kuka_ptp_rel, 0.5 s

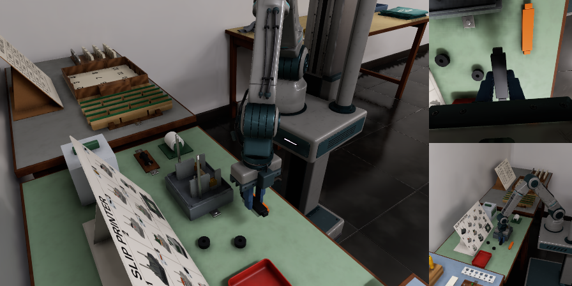R joints -26 34 8 111 -8 35 -43, 459 255 91, 0 0 -100, -99 12 0, 21. Torso joints 495. Base. Camera 853 615 610, -51 -66 -55, -78 62 -2

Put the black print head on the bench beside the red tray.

PTP_REL {A1 -7.88, A2 9.76, A3 -1.41, A4 -7.62, A5 -0.47, A6 -2.20, A7 6.63}
GRIP(0.0)
